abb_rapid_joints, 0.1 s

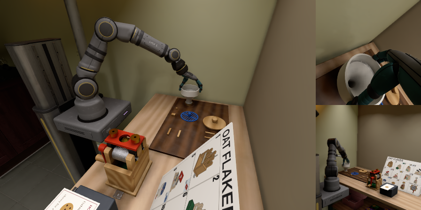R joints -51 25 -18 95 -13 26 32, 499 297 101, 0 1 -100, 97 26 0, 81, tips 14 -16 100, 18 93 101, 3 91 104. Torso joints 528. Base. Camera 602 -468 453, -31 80 -51, 94 35 -2
MoveAbsJ [-51.1,25.3,-17.6,95.2,-12.6,26.4,32.2], vmax, fine, tool0;
g_MoveTo 80.6;
Set_thumb [13.5,-15.9,100.2];
Set_index [17.6,93.1,101.5];
Set_middle [3.1,91.3,104.4];
Set_torso [527.9];
Set_base [0.0,0.0,0.0];

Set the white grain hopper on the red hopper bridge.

MoveAbsJ [-50.5,23.6,-17.0,93.5,-12.2,29.6,31.0], vmax, fine, tool0;
Set_thumb [13.1,-2.2,104.5];
Set_index [17.0,81.3,105.2];
Set_middle [3.2,81.4,106.3];
Set_base [-0.1,0.0,0.0];
